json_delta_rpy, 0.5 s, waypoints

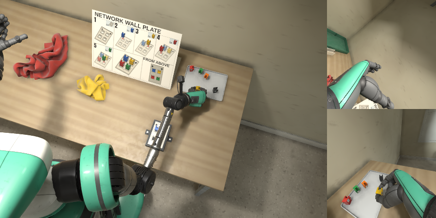R 426 -615 74, 66 -21 -73, -30 -95 0, 7, tips 15 30 124, 16 61 125, 7 44 67, -10 40 59, -21 39 53. L 518 25 550, 64 -77 4, -77 -64 8, 96, tips 15 12 123, 21 -106 124, 4 -106 125, -13 -107 122, -28 -104 102. Base. Camera -124 -365 1339, 35 -5 -93, -15 -99 0

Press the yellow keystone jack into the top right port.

{"right": {"position": {"x": -84.3, "y": 91.9, "z": 13.4}, "rotation": {"roll": -0.4, "pitch": -0.4, "yaw": 40.6}, "grip": 0.00, "thumb": {"thumb_x": 0.9, "thumb_y": 10.5, "thumb_z": -2.7}, "index": {"index_x": 1.3, "index_y": -10.1, "index_z": -3.1}, "middle": {"middle_x": 0.0, "middle_y": 0.5, "middle_z": -3.5}, "ring": {"ring_x": -0.5, "ring_y": 1.4, "ring_z": -2.3}, "little": {"little_x": -0.1, "little_y": 1.3, "little_z": -1.7}}, "left": {"position": {"x": -0.8, "y": 0.1, "z": 0.2}}, "base": {"forward": -0.1, "left": 0.1, "turn_left": 0.0}}
